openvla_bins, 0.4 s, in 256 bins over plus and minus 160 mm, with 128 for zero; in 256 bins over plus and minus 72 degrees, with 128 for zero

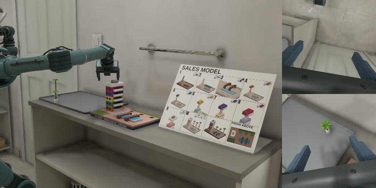R -173 -84 1603, -4 57 82, 100 1 3, 89. L -788 -165 1817, -2 98 21, -74 -15 66, 110. Base. Camera 1216, 2 -98 -21

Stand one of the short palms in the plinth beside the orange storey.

113 155 171 138 160 133 205 128 128 128 128 128 128 255 128 128 128
